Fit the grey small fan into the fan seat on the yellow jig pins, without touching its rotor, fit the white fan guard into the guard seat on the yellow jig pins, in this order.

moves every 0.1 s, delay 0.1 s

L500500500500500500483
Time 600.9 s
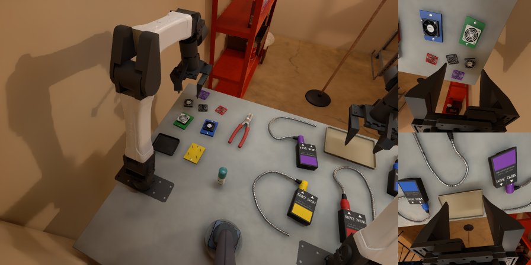C554 R624630330498600499409499541075 L489631390500600498409501541075

L499505507501496501500
L498513518502489502500
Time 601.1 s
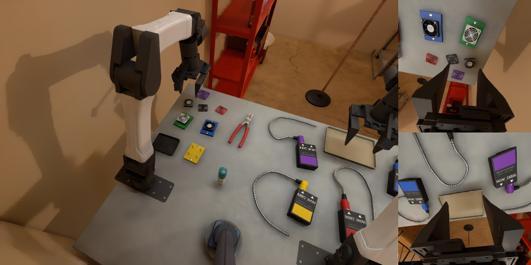C554 R624630330498600499409499541075 L489630390500600498409501540058

L498524529502482502500
L498534540502477503500
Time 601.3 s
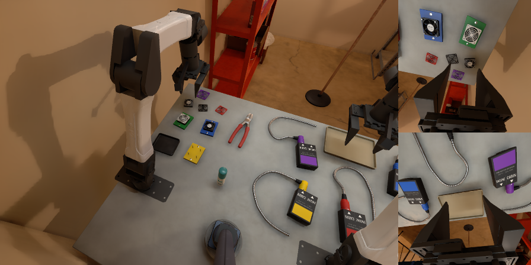C554 R624630330498600499409499541075 L489632391500600498407501536058

L498542545502476503500
L498543544502478502500
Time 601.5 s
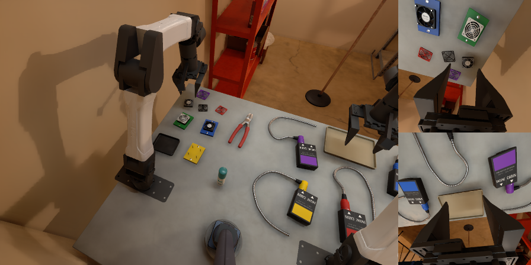C554 R624630330498600499409499541075 L489637397498600497403499526058

L497543535501483502500
L495543523500489502500
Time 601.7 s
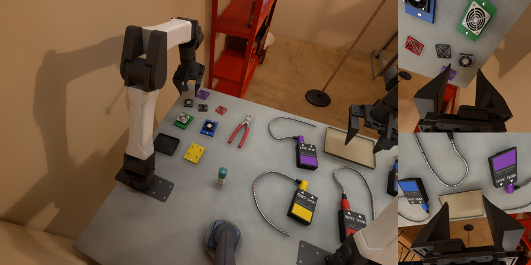C554 R624630330498600499409499541075 L488644402498600497402498517058

L495538512499494502500
L496531507498497502500
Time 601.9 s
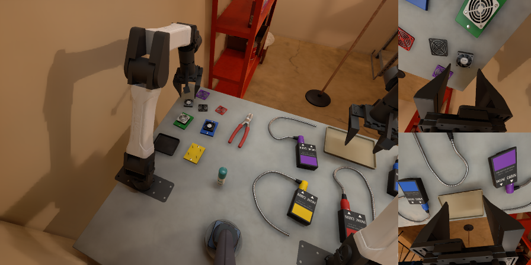C554 R624630330498600499409499541075 L488649404497600496401498514058

L496523502
hold
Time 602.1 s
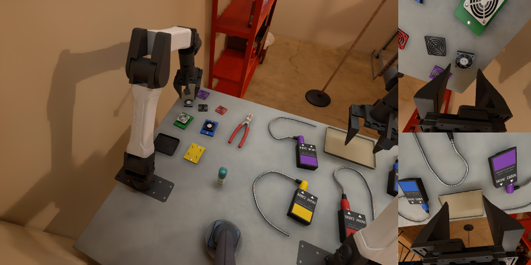C554 R624630330498600499409499541075 L488651405497600496401498513058

L495514500
hold
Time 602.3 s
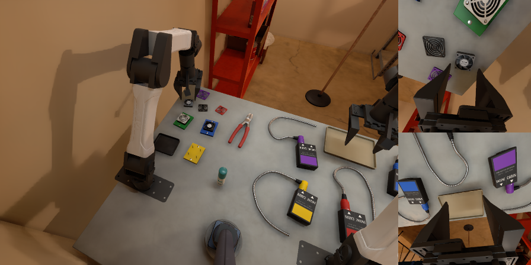C554 R624630330498600499409499541075 L488652405497600496401498513058

hold
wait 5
L501512501499499502496
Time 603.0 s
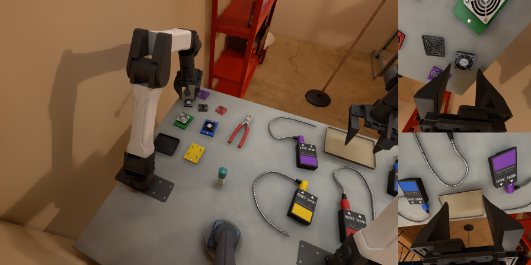C554 R624630330498600499409499541075 L488652405497600496401498513058

L506514502
L506518499498499503500
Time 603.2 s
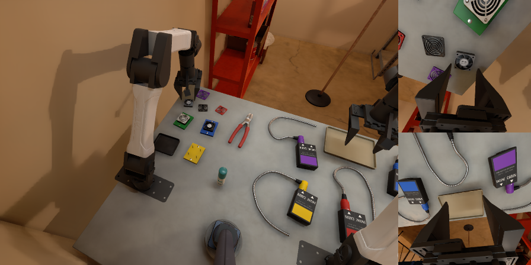C554 R624630330498600499409499541075 L488652405497600496401498513054

L503521496496499503500
L502518495497499503500
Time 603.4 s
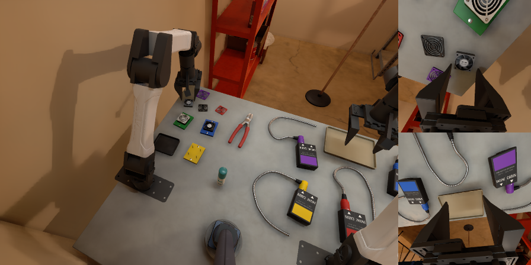C554 R624630330498600499409499541075 L488654405496600495401497513054

hold
L501511497
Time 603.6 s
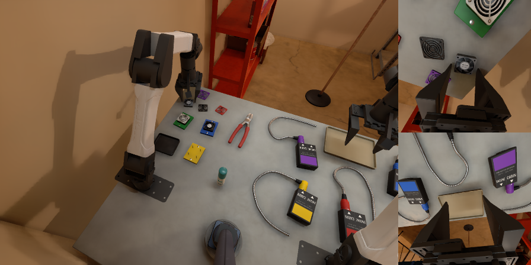C554 R624630330498600499409499541075 L489655405496600494401497513054

hold
hold
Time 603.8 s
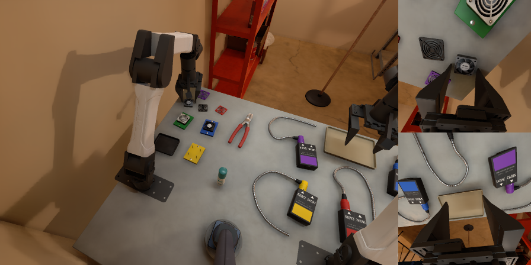C554 R624630330498600499409499541075 L489655405496600494401496513054

L500509497498500502480
hold
hold
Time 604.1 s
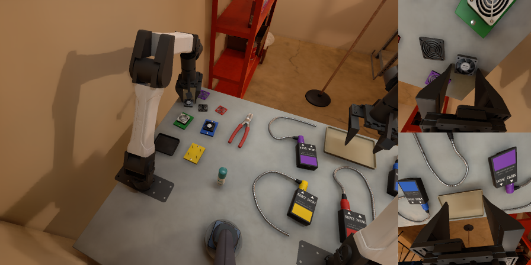C554 R624630330498600499409499541075 L489655405496600494401496513040

hold
L499500497
L499484496499502501493
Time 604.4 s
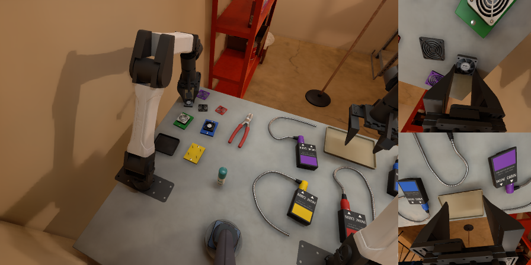C554 R624630330498600499409499541075 L489656405496600494401496513040

L499471492500503501504
L501460487502505500500
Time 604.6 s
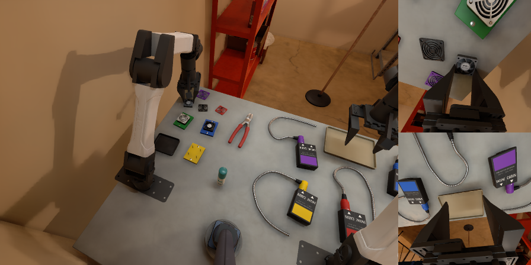C554 R624630330498600499409499541075 L489655404495600492401496513040

L505457477504507499500
L510460463506510498500
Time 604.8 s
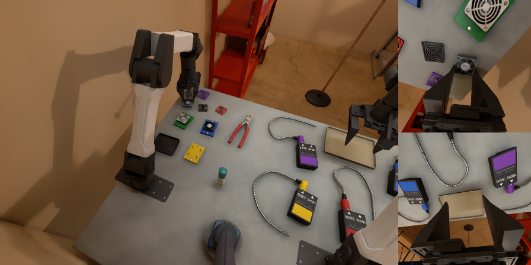C554 R624630330498600499409499541075 L489651402495600493401496514040

L512472446505511498500
L513486433502511499500
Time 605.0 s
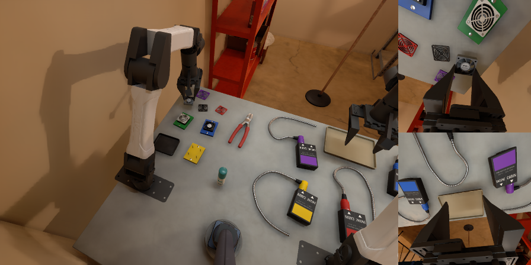C554 R624630330498600499409499541075 L490645395496600496402497519040

L512496429501510499500
L510499430501509499500
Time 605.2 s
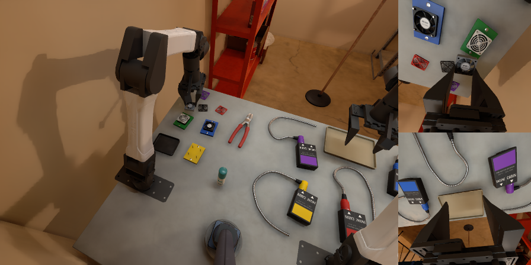C554 R624630330498600499409499541075 L492644383495600495403497526040

L509498431502509498500
L509495432502509497500
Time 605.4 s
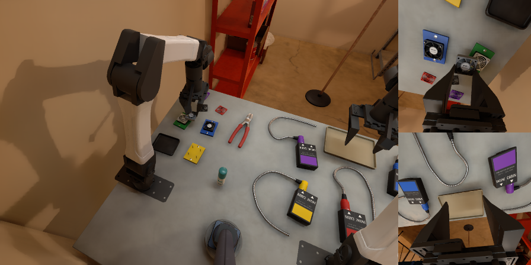C554 R624630330498600499409499541075 L492645372494600494405496532040

L510495434502509497500
L511497435502509497500
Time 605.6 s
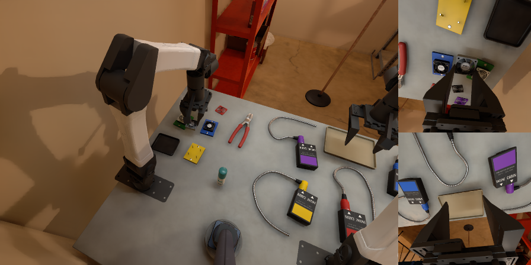C554 R624630330498600499409499541075 L493644361495600495407497538040

L510501440502508497500
L507506448501506498500
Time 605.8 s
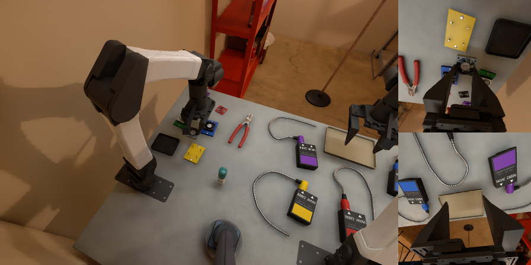C554 R624630330498600499409499541075 L494644352495600496410497544040

L504508461501503498500
L503509475500500499500
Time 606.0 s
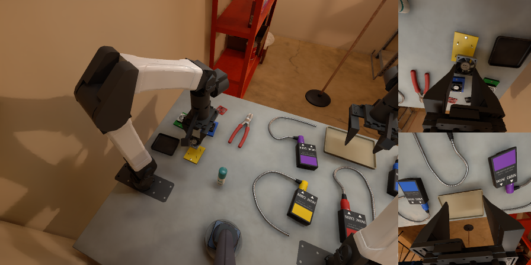C554 R624630330498600499409499541075 L495645344495600496412497548040

L503508486
hold
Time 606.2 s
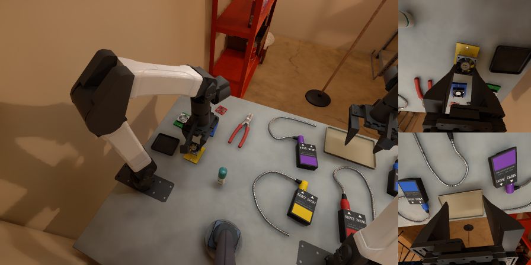C554 R624630330498600499409499541075 L494646342494600496413497548040

hold
L503501497501499498500
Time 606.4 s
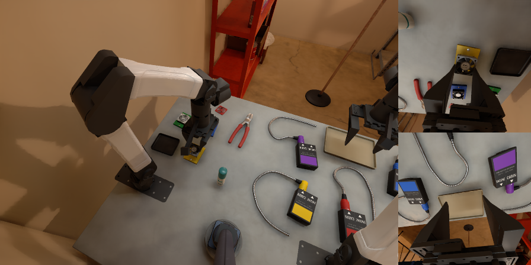C554 R624630330498600499409499541075 L495647342494600496412497547040

hold
hold
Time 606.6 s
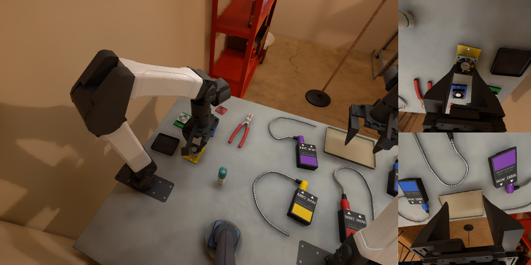C554 R624630330498600499409499541075 L495647342494600496412497547040

hold
L501500498
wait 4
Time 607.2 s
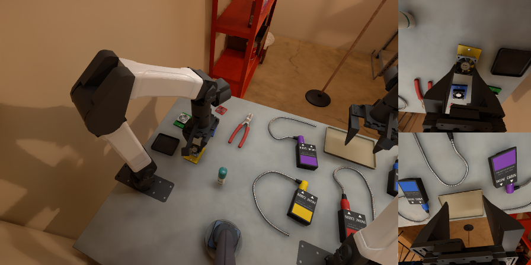C554 R624630330498600499409499541075 L495647341494600496412497547040

hold
L499499500496500502500
L498499502491501504500
L498500505489501505500
L500501508490501505500
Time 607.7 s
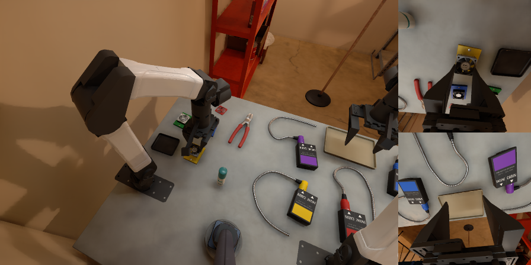C554 R624630330498600499409499541075 L494647341492599493412496547040

hold
L502498503496501501500
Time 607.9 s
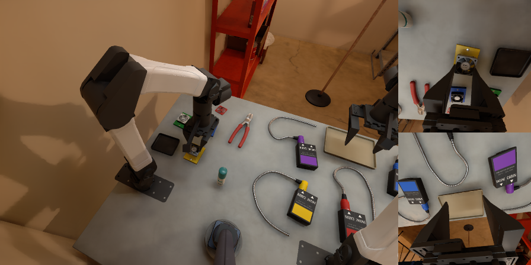C554 R624630330498600499409499541075 L494647343489599489412496547040

hold
hold
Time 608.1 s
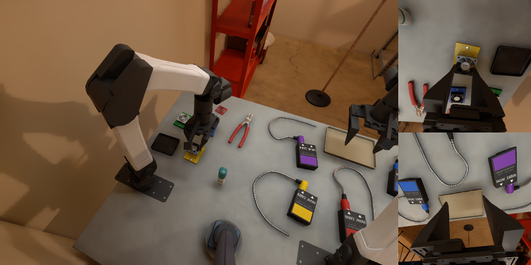C554 R624630330498600499409499541075 L494647343489599488412496547040

hold
hold
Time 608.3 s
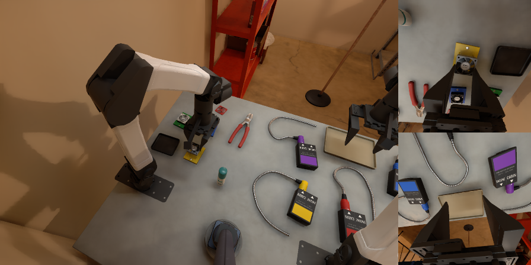C554 R624630330498600499409499541075 L494647343488599487412496548040

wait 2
L503501499500501498500
L504504497500502497500
L503507496500503498500
L502511496499502499500
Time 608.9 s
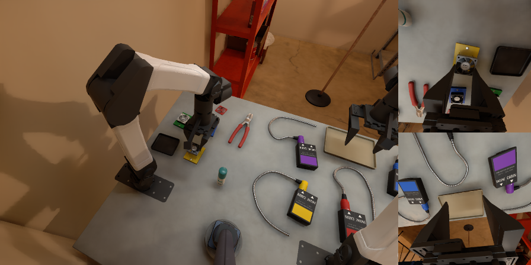C554 R624630330498600499409499541075 L495647343489599488412496548040

L500511495498502500500
L499511496
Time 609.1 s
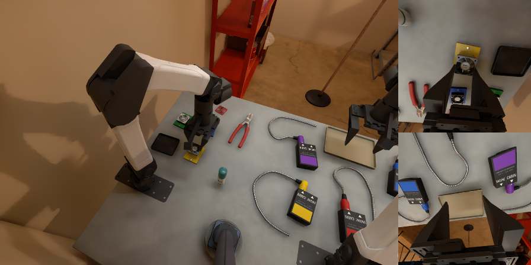C554 R624630330498600499409499541075 L495648343489599488413496548040

hold
hold
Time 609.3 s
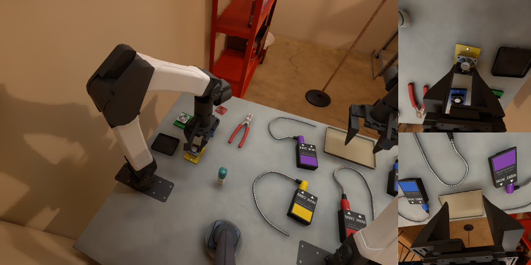C554 R624630330498600499409499541075 L495649343489599488413496549040

hold
L496505500500501501500
L492502503501500500500
L491502503502498500500
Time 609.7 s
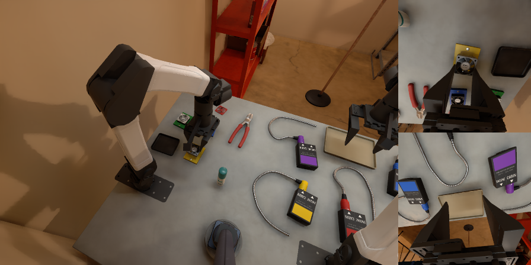C554 R624630330498600499409499541075 L495649343489599488413496549040

L493502502502497500500
L500502502501499500500
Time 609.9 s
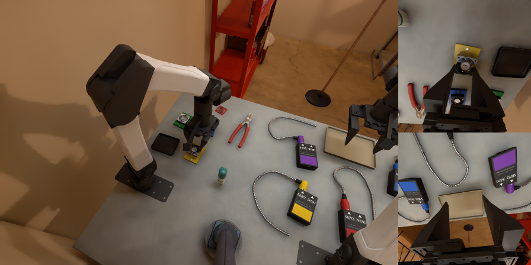C554 R624630330498600499409499541075 L494650343490599488412497548040

L506503501500501500500
L507504501
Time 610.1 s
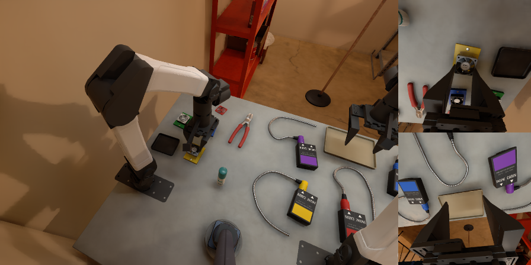C554 R624630330498600499409499541075 L494649343490599488412497548040

L507504501
hold
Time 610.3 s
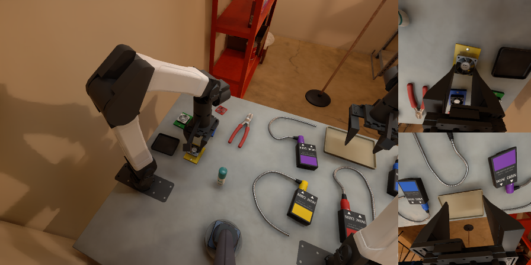C554 R624630330498600499409499541075 L495650343490599488413497548040

hold
hold
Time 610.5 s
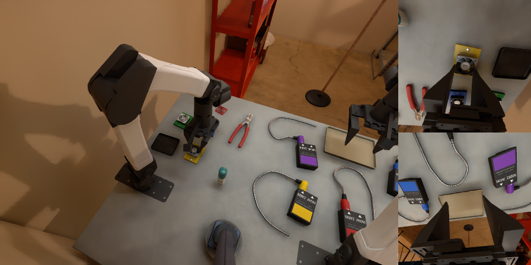C554 R624630330498600499409499541075 L495650343489599488413497548040

L503505501501500501500
L500509500501500502500
L499513499
L498515498
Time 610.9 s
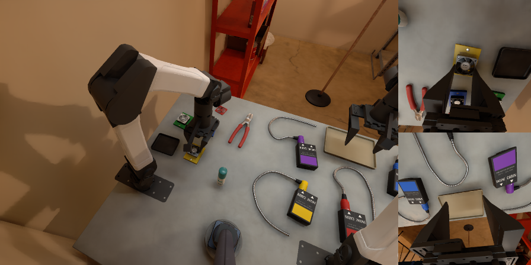C554 R624630330498600499409499541075 L495651343489599488413496549040

L497514498500500502500
L498512498
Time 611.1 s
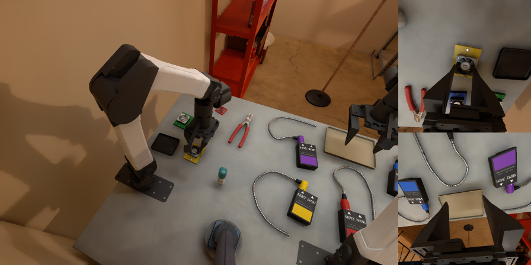C554 R624630330498600499409499541075 L494652343489599488413496549040

L498509498
hold
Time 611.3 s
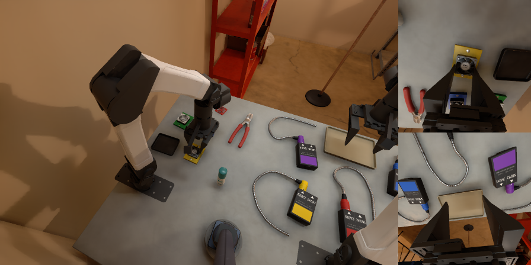C554 R624630330498600499409499541075 L495653343489599489413496549040

hold
L497509497499500503512
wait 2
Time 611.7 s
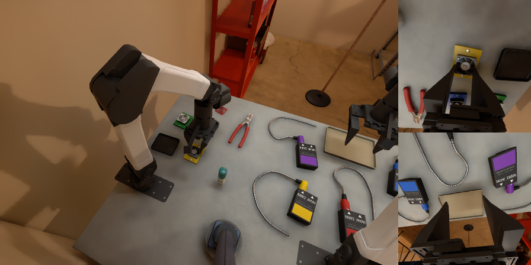C554 R624630330498600499409499541075 L494653343489599488413496549052

L498506498500500502500
L497498500500501502506
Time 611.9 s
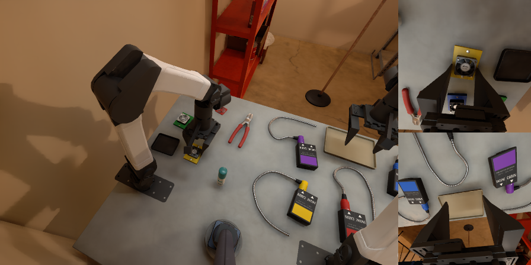C554 R624630330498600499409499541075 L494653343488599488413496549052

L495483503501502501500
L491471513501503501500
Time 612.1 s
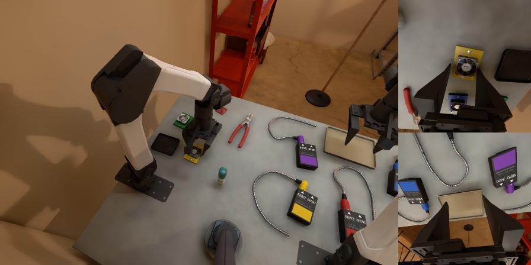C554 R624630330498600499409499541075 L495653343489599488413496549058

L489464527502504500500
L489465545504504498500
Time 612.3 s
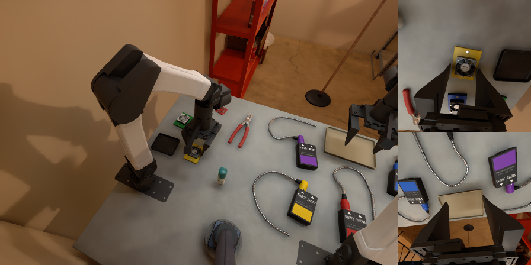C554 R624630330498600499409499541075 L494651343487598487413495549058

L484476559505505497500
L479487566504507497500
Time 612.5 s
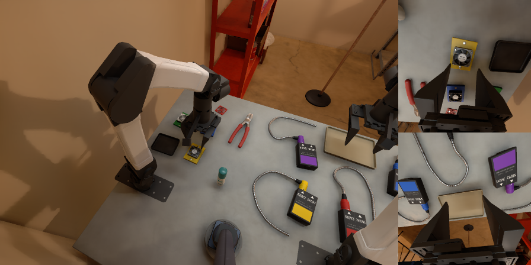C554 R624630330498600499409499541075 L494645350491599490412497548058

L476497570504508498500
L476504570503509498500
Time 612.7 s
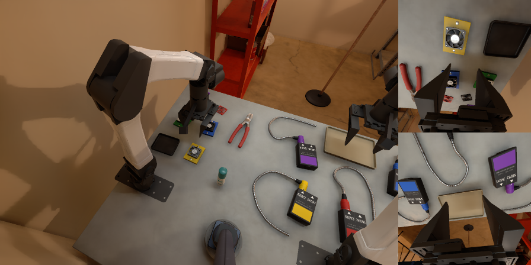C554 R624630330498600499409499541075 L491643360493600493412497548058

L479507565503508498500
L483511553
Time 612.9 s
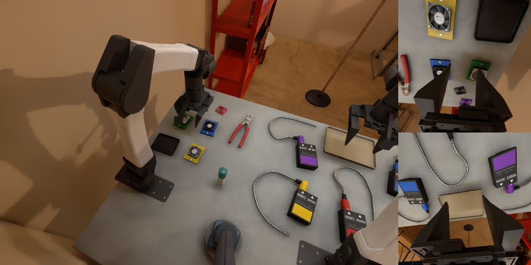C554 R624630330498600499409499541075 L487643370494600494413498549058

L486515534500506500500
L490515517
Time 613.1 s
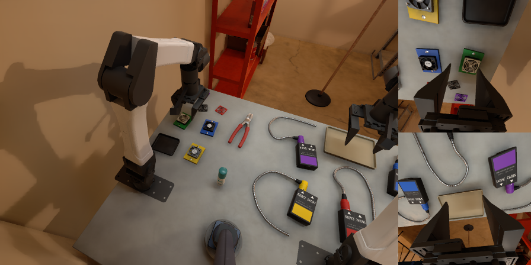C554 R624630330498600499409499541075 L485645378495600495414498550058

L493512507
L497507505499503501500
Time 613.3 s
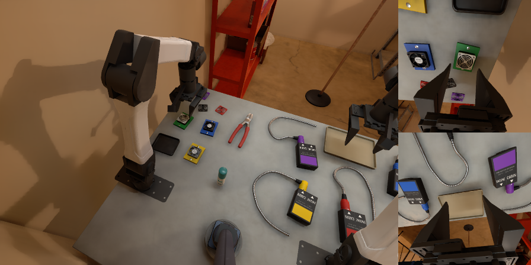C554 R624630330498600499409499541075 L483647379494600494415498552058

hold
hold
